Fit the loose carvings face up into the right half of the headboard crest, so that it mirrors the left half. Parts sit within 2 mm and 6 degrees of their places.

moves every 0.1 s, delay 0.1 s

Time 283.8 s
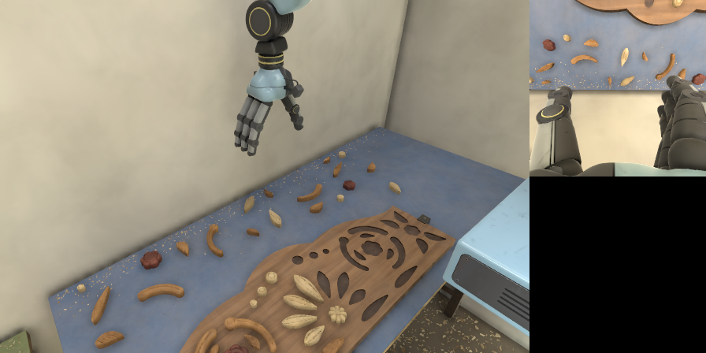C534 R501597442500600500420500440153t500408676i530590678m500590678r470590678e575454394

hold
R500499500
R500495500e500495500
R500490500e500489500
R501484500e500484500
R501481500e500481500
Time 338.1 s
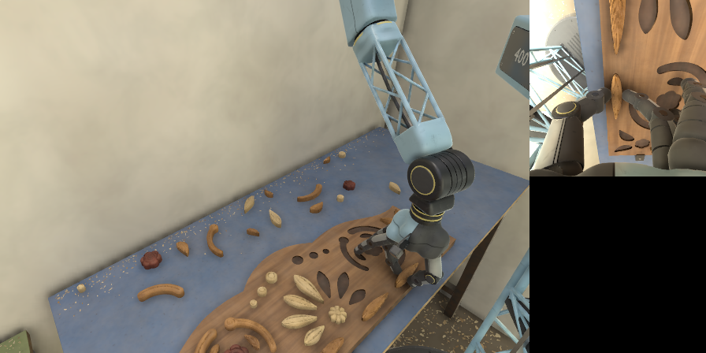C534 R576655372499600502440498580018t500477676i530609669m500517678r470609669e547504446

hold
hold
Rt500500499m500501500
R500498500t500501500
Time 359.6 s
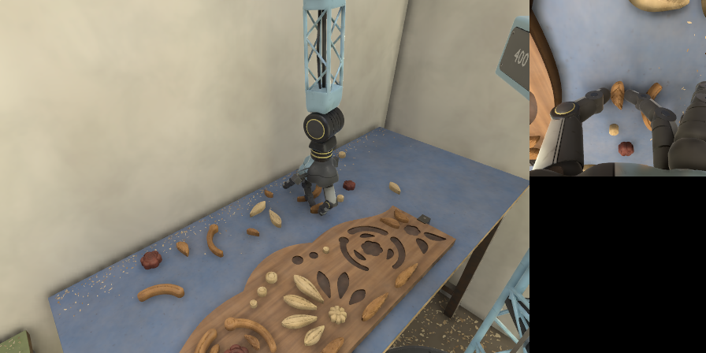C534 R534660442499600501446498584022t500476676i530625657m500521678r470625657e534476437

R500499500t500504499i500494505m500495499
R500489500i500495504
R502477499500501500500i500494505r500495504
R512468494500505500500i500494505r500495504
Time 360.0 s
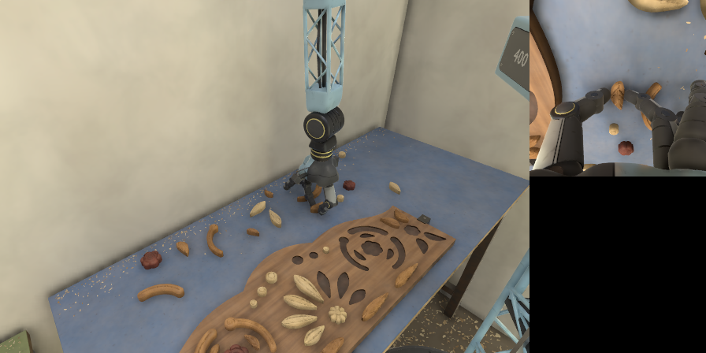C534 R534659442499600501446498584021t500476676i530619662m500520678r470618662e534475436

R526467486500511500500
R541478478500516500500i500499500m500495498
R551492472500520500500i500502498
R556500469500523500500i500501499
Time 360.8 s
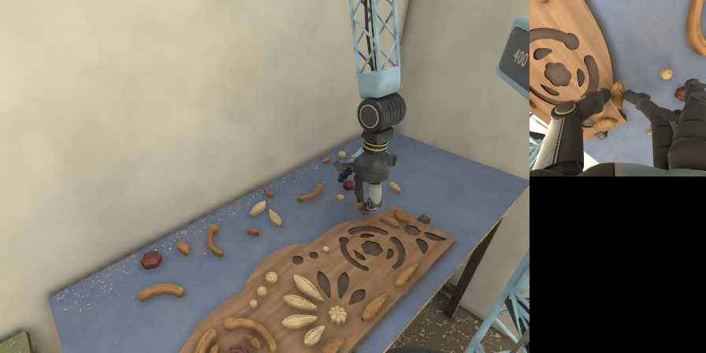C534 R567647426499600502493498600021t500476676i530612667m500520678r470613666e553466445

R555500469500526500500
R556500469500525500500
R555500470500522500500
R548501473499518500500
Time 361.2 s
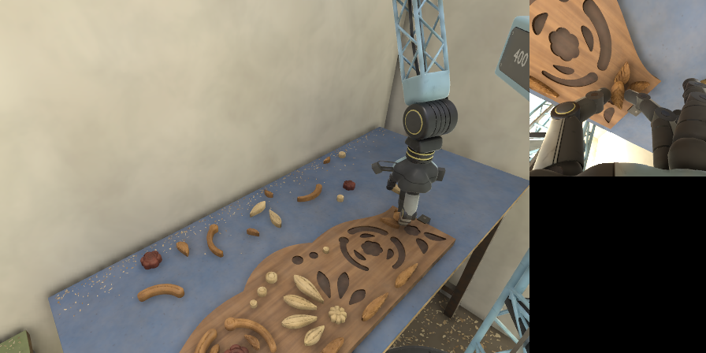C534 R591647414501600502531498595021t500476676i530611667m500520678r470613666e577472456

R540502477499513500500
R528505485500508500500
R516508491500504500500
R505506497
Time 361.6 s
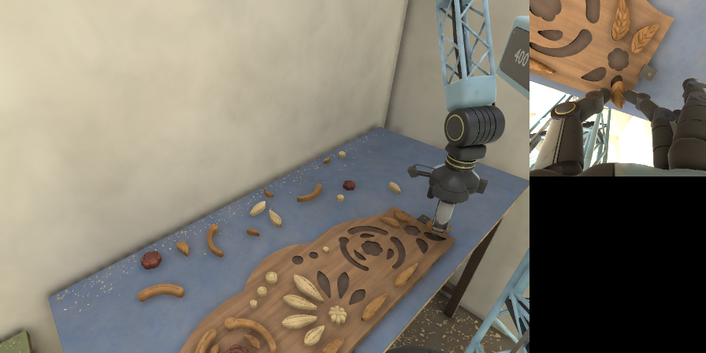C534 R609648405501600502550498587021t500476676i530611667m500520678r470613666e600479460

R501502499
hold
hold
R496501501500501500500
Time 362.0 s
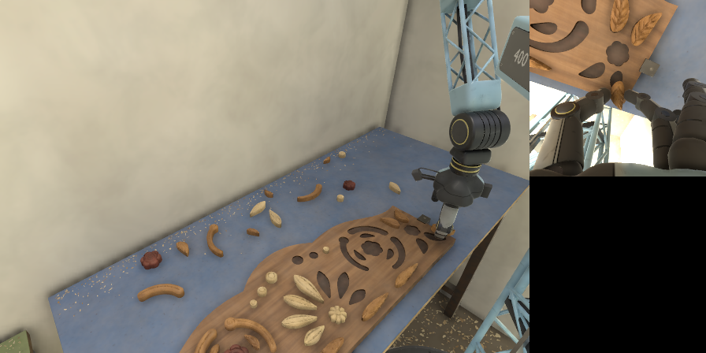C534 R610650404501600502551498586021t500476676i530611667m500520678r470613666e602481460

R493502502
R492504502500501500500
R495505502
R498507501
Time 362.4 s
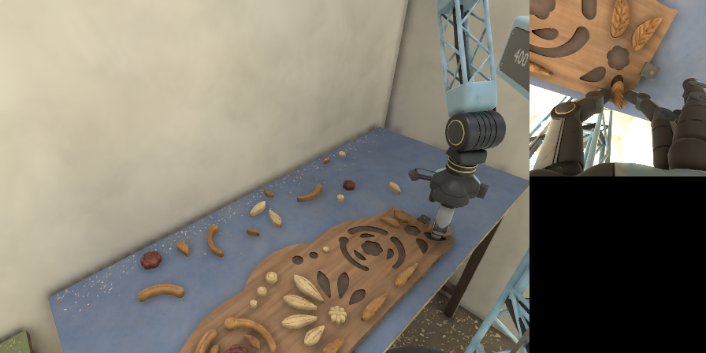C534 R608650405501600501552498586021t500476676i530611667m500520678r470613666e600481460

R499509501
R500509500
R500507499
hold
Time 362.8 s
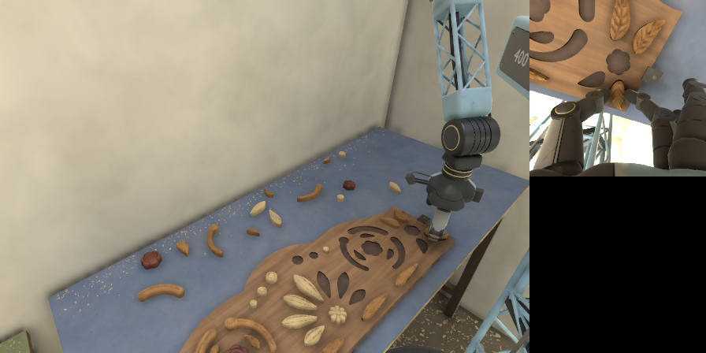C534 R607654405501600501552498585021t500476676i530611667m500520678r470613666e599484461

R500501500
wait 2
Rt500502499m500497499
Rt500501500m500499500
Rt500499500m500501500
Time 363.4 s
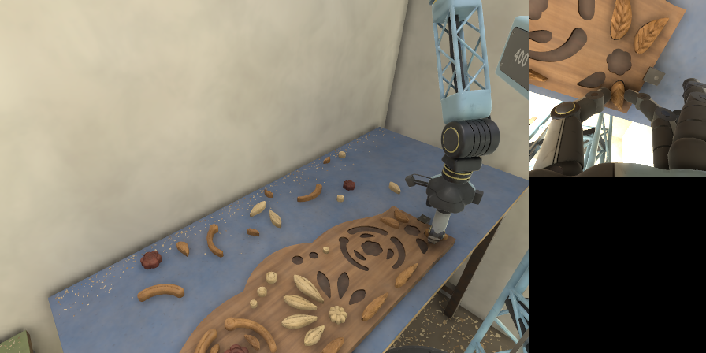C534 R607655405501600501552498585021t500476676i530611667m500521678r470613666e599485461

hold
Rt500499500m500501500
Rt500498500
Rt500496500m500503500
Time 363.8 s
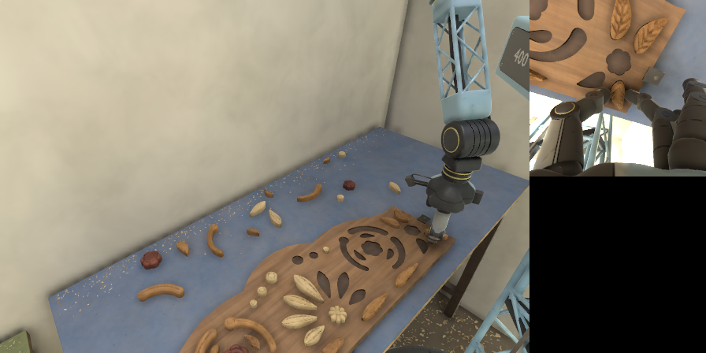C534 R608655405501600501552498585023t500476676i530611667m500522678r470613666e599485461

Rt500494500m500504500
Rt500494500m500503500
Rt500495500
R500498500
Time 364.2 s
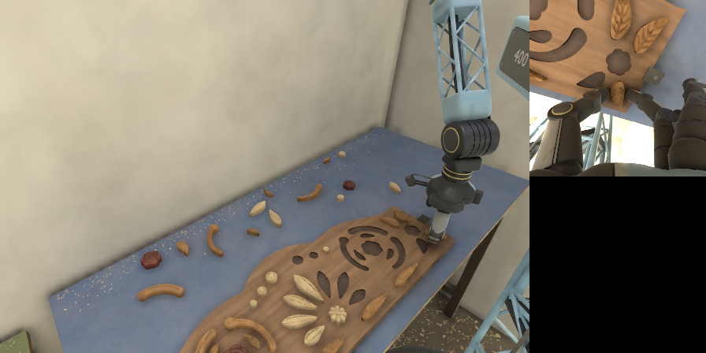C534 R607655405501600502552498585031t500472676i530611667m500525678r470613666e599486461

R500488502
R500478507500502500500t500501500i500505497r500504497
R499479525500506500500t500502500i500509493r500508494
R498486546500510500500i500510492m500501500r500509493
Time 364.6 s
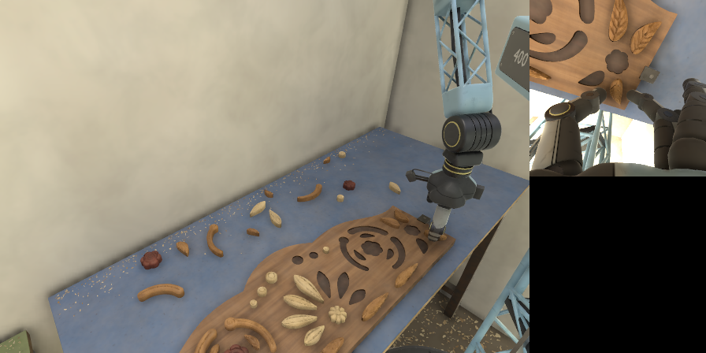C534 R607650406501600502553498585034t500469676i530612667m500526678r470614666e600480460

R497494562500514500500t500502500i500505495r500507494
R496498566500518500500i500503497r500504496
R496500566500520500500i500503497r500503497
R497500566500521500500r500504496
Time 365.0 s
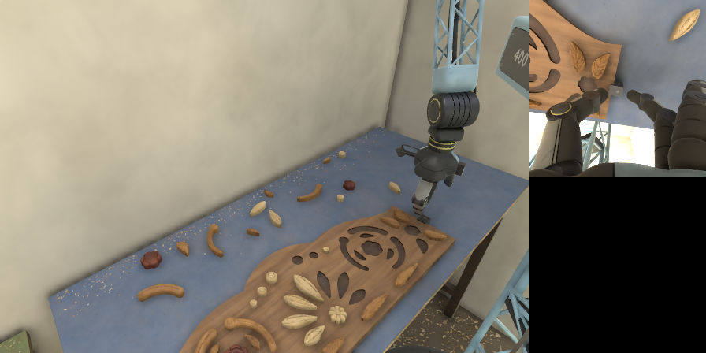C534 R605647429501600501568498573032t500471676i530617664m500526678r470621660e604466458

R497500566500520500500i500506495r500503497
R497501564501518500500r500503497
R497506555501515499500
R498512543501512499500r500503497
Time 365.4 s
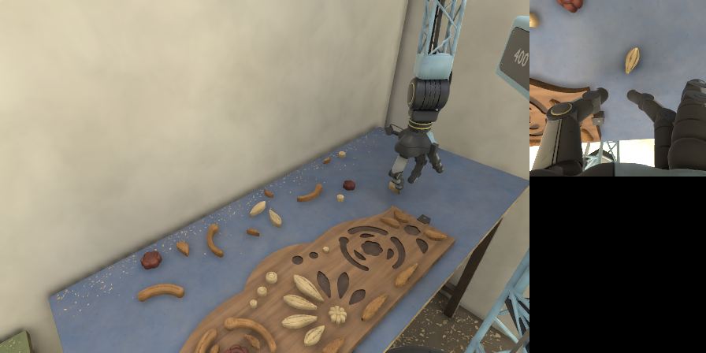C534 R603647456501600501586499551032t500471676i530617664m500527678r470620661e603462457

R499517524501507500500i500505496
R501518508501503500500r500503497
R501512500i500505496r500503497
Ri500504496r500506494
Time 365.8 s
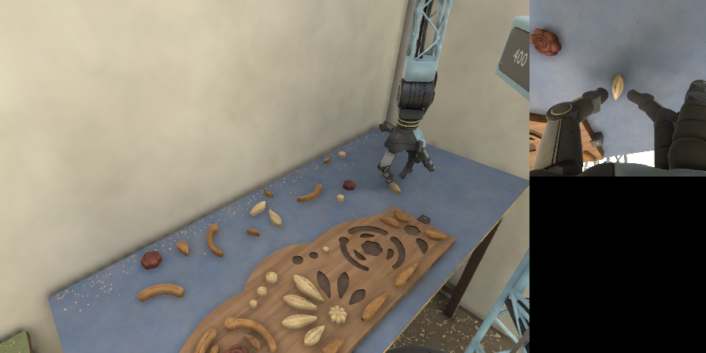C534 R602653468502600501592498540032t500471676i530620661m500527678r470618663e600469458

R499500499500500500500i500503497
hold
hold
R500505501
